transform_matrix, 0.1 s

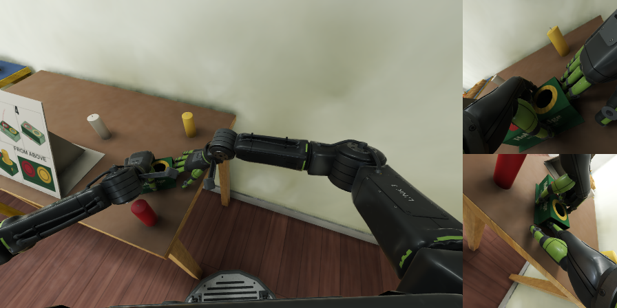R 454 86 -5, 10 -11 -99, 25 96 -9, 49, tips 69 88 87, 34 146 93, 6 157 98, -23 148 94, -49 123 83. L 457 241 28, 21 5 -98, -96 -20 -21, 61, tips 15 7 123, 15 -95 126, 6 -43 74, -10 -40 66, -21 -39 60. Base. Camera 96 -1 574, 62 -2 -79, -3 -100 0
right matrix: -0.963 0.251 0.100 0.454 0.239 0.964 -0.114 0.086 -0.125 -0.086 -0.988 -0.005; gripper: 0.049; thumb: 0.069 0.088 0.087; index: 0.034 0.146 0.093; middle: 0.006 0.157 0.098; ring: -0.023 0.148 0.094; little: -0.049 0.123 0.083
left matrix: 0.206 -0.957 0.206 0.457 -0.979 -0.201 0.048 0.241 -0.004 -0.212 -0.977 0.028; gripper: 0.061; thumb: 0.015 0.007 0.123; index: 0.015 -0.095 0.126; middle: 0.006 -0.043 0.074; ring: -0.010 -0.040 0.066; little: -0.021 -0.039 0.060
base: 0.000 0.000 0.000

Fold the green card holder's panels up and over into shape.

right matrix: -0.965 0.250 0.082 0.452 0.234 0.958 -0.164 0.081 -0.119 -0.139 -0.983 -0.014; gripper: 0.034; index: 0.034 0.145 0.095; middle: 0.008 0.144 0.112; ring: -0.023 0.149 0.093; little: -0.050 0.123 0.081
left matrix: 0.205 -0.958 0.200 0.457 -0.979 -0.200 0.046 0.241 -0.004 -0.205 -0.979 0.026; gripper: 0.046; thumb: 0.015 0.005 0.123; index: 0.015 -0.089 0.127; middle: 0.007 -0.044 0.075; little: -0.021 -0.039 0.059
